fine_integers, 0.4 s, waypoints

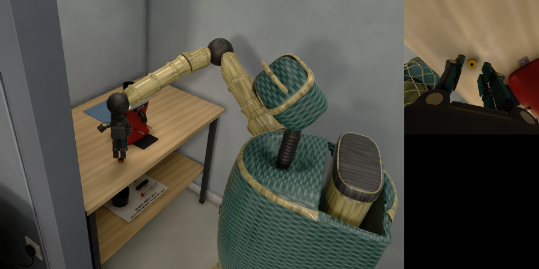R 706 -182 63, 0 0 -100, 40 -92 0, 40. Base. Camera 58 810 991, 24 -79 -57, -93 -35 10
70595,-18234,6281,-30738,-6427,50,3957,0,0,0

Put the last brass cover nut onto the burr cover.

70610,-18403,2461,-30731,-6415,53,3958,7,3,-1
